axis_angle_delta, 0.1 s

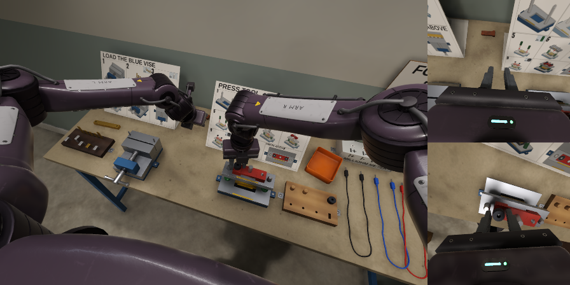R 501 63 1001, 0 -1 -100, 36 -93 1, 33. L 616 261 1042, 55 0 -84, 0 -100 0, 23. Base. Camera 128 27 1612, 57 19 -80, 32 -95 0

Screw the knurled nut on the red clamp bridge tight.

right position: 0.0 0.0 0.0; rotation: 0.02 0.01 1.00 25.5
left position: 0.0 0.0 0.0; rotation: 0.33 0.95 -0.03 0.1
base: 0.0 0.0 0.0
